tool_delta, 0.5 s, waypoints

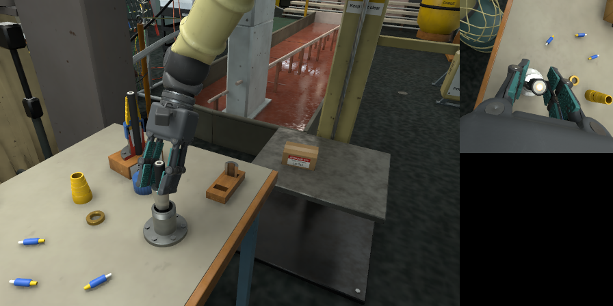R -125 370 481, -22 87 -45, -90 0 44, 37. Camera 513, 2 53 85, 100 -4 0

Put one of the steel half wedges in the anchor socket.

R481499531500500500491
